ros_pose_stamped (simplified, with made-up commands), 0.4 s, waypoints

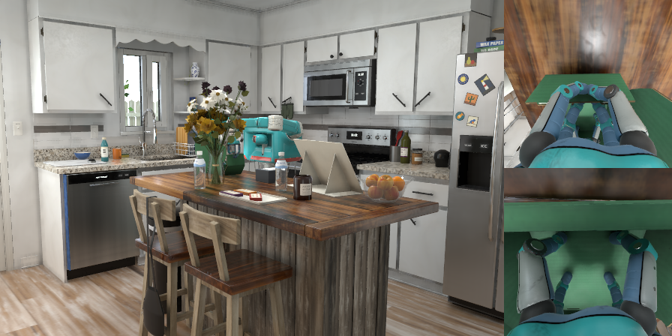R 463 -71 945, 0 0 -100, -70 72 0, 81, tips 0 -47 123, 47 0 123, 0 47 123, -47 0 123. L 473 137 1058, 1 7 -100, 72 69 5, 0, tips 0 6 122, 7 0 122, 0 -8 122, -8 0 123. Base. Camera 2311 2411 1340, -65 -75 -12, -75 66 0
right_pose: {position: {x: 0.4625, y: -0.0706, z: 0.9451}, orientation: {x: -0.375, y: 0.927, z: -0.001, w: 0.000}}
right_gripper: {position: 0.0806}
right_thumb: {thumb_x: 0.0000, thumb_y: -0.0469, thumb_z: 0.1235}
right_index: {index_x: 0.0470, index_y: 0.0000, index_z: 0.1229}
right_middle: {middle_x: 0.0000, middle_y: 0.0472, middle_z: 0.1230}
right_ring: {ring_x: -0.0468, ring_y: 0.0000, ring_z: 0.1230}
left_pose: {position: {x: 0.4730, y: 0.1369, z: 1.0575}, orientation: {x: -0.390, y: -0.920, z: -0.034, w: 0.012}}
left_gripper: {position: 0.0003}
left_thumb: {thumb_x: 0.0000, thumb_y: 0.0055, thumb_z: 0.1221}
left_index: {index_x: 0.0067, index_y: 0.0000, index_z: 0.1223}
left_middle: {middle_x: 0.0000, middle_y: -0.0082, middle_z: 0.1221}
left_ring: {ring_x: -0.0077, ring_y: 0.0000, ring_z: 0.1225}
base: {forward: 0.0000, left: 0.0000, turn_left: 0.000}

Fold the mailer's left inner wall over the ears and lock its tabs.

right_pose: {position: {x: 0.4618, y: -0.0708, z: 0.9396}, orientation: {x: -0.374, y: 0.927, z: -0.007, w: 0.001}}
right_gripper: {position: 0.0858}
right_thumb: {thumb_x: 0.0000, thumb_y: -0.0470, thumb_z: 0.1235}
right_index: {index_x: 0.0470, index_y: 0.0000, index_z: 0.1231}
right_middle: {middle_x: 0.0000, middle_y: 0.0521, middle_z: 0.1233}
right_ring: {ring_x: -0.0452, ring_y: 0.0000, ring_z: 0.1230}
left_pose: {position: {x: 0.4731, y: 0.1545, z: 1.0490}, orientation: {x: -0.390, y: -0.920, z: 0.043, w: -0.019}}
left_gripper: {position: 0.0000}
left_thumb: {thumb_x: 0.0000, thumb_y: 0.0016, thumb_z: 0.1196}
left_index: {index_x: 0.0002, index_y: 0.0000, index_z: 0.1183}
left_middle: {middle_x: 0.0000, middle_y: -0.0022, middle_z: 0.1181}
left_ring: {ring_x: -0.0012, ring_y: 0.0000, ring_z: 0.1185}
